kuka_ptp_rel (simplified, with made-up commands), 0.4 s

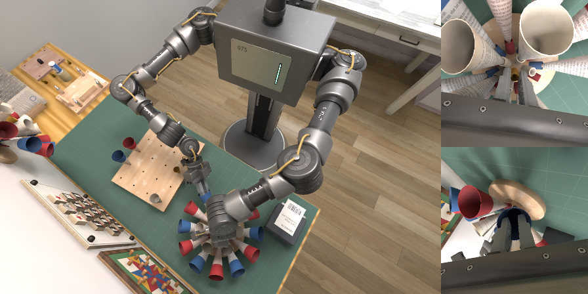R joints 79 25 -98 107 -29 -35 55, 587 8 104, 54 56 -63, -81 15 -57, 14. L joints 95 4 -117 50 -66 22 82, 676 125 82, 6 -8 -100, -85 -52 -1, 14. Torso joints 713. Base. Camera 665 189 925, -32 -25 -91, -49 87 -7

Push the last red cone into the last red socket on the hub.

R: PTP_REL {A1 -0.20, A2 0.36, A3 -0.04, A4 0.15, A5 0.49, A6 -0.07, A7 -0.74}
R: GRIP(5.4)
L: PTP_REL {A1 -0.12, A2 -0.35, A3 -0.13, A4 -0.55, A5 0.02, A6 0.23, A7 -0.12}
L: GRIP(9.4)
SET_base({forward -0.3, left 0.0, turn_left -0.10})
